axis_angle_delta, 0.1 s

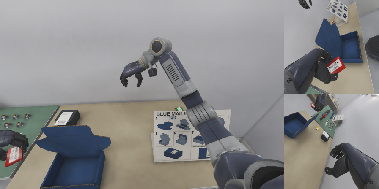R 616 -99 1255, 25 -3 -97, 29 96 4, 45, tips 15 17 125, 21 77 125, 4 77 125, -12 77 122, -27 79 109. L 474 429 1096, 0 0 -100, -36 93 0, 45, tips 15 -16 124, 21 -75 125, 4 -75 126, -13 -73 121, -28 -70 109. Base. Camera 118 -20 1592, 75 -20 -62, -26 -97 0

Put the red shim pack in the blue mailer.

right position: 0.0 0.0 0.0; rotation: 0.95 0.23 -0.21 0.1; gripper: 4.5; thumb: 0.0 0.0 0.0; index: 0.0 0.0 0.0; middle: 0.0 -0.1 0.0; little: 0.0 0.0 0.0
left position: -2.1 -2.8 -5.0; rotation: -0.01 0.01 -1.00 5.5; gripper: 3.0; thumb: 0.1 -2.3 -0.5; index: 0.0 1.2 -0.2; middle: 0.0 0.9 -0.3; ring: 0.0 0.2 0.0; little: 0.0 0.0 0.0
base: 0.0 0.0 0.0
